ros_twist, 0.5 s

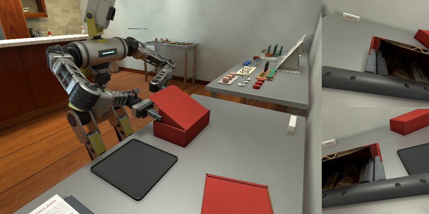R 458 -46 903, 98 -1 -21, -1 -100 -1, 2. L 461 183 904, 98 -1 -21, -1 -100 1, 2. Base. Camera 904 -662 1301, -53 74 -42, 82 57 -1

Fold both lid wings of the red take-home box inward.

right_twist: {linear: {x: 0.040, y: -0.001, z: 0.093}, angular: {x: -0.03, y: 0.76, z: 0.01}}
right_gripper: {position: 0.000}
left_twist: {linear: {x: 0.040, y: 0.002, z: 0.092}, angular: {x: 0.02, y: 0.76, z: -0.01}}
left_gripper: {position: 0.000}
cmd_vel: {linear: {x: 0.000, y: 0.000}, angular: {z: 0.000}}
